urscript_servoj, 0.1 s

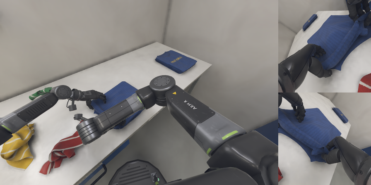R joints 80 -6 -105 100 52 -115 146, 366 53 831, 7 -6 -100, 76 -64 9, 2, tips 14 41 123, 16 58 126, 4 58 124, -12 52 120, -28 54 109. L joints 64 46 -73 85 99 -48 -43, 524 161 819, 4 -10 -99, -38 92 -11, 67, tips 16 -5 124, 21 -87 126, 4 -88 125, -13 -88 122, -28 -90 109. Torso joints 276. Base. Head -12 45. Camera 98 -14 1365, 65 -15 -74, -21 -98 1
servoj([1.4011, -0.1082, -1.8310, 1.7407, 0.9102, -2.0089, 2.5471]) # right
rq_move(249) # right
set_thumb([0.014, 0.041, 0.123]) # right
set_index([0.016, 0.058, 0.126]) # right
set_middle([0.004, 0.058, 0.124]) # right
set_ring([-0.012, 0.052, 0.120]) # right
set_little([-0.028, 0.054, 0.109]) # right
servoj([1.1157, 0.8066, -1.2782, 1.4861, 1.7208, -0.8360, -0.7469]) # left
rq_move(76) # left
set_thumb([0.016, -0.005, 0.124]) # left
set_index([0.021, -0.087, 0.126]) # left
set_middle([0.004, -0.088, 0.125]) # left
set_ring([-0.013, -0.088, 0.122]) # left
set_little([-0.028, -0.090, 0.109]) # left
set_torso([0.276])
set_base([0.000, 0.000, 0.0000])
set_head([-0.2079, 0.7853])

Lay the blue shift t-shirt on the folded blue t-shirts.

servoj([1.4000, -0.1082, -1.8320, 1.7363, 0.9097, -2.0054, 2.5447]) # right
rq_move(255) # right
set_thumb([0.020, 0.072, 0.107]) # right
set_index([0.020, 0.037, 0.117]) # right
set_middle([0.005, 0.049, 0.121]) # right
set_ring([-0.012, 0.050, 0.120]) # right
servoj([1.1192, 0.8039, -1.3017, 1.4738, 1.7332, -0.8210, -0.7616]) # left
rq_move(77) # left
set_thumb([0.015, -0.006, 0.124]) # left
set_middle([0.004, -0.088, 0.126]) # left
set_little([-0.028, -0.089, 0.109]) # left
set_base([0.000, 0.000, -0.0003])
